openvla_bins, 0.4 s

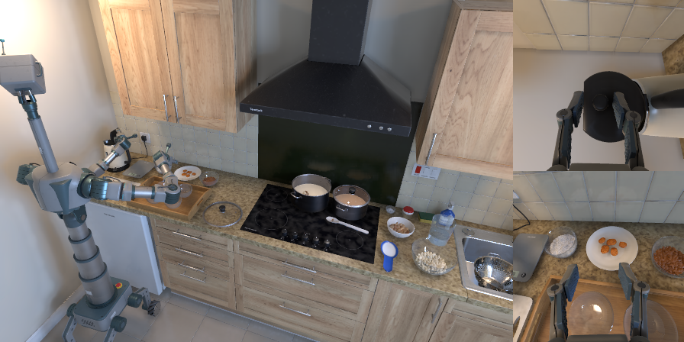R -566 -64 2303, 9 8 99, 98 17 -10, 59. L -988 -268 2476, -48 -40 78, 4 88 48, 43. Base. Camera 1399, 0 -84 -54

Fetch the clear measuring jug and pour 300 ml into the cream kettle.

191 139 103 117 160 153 156 141 140 106 128 128 128 136 128 128 128
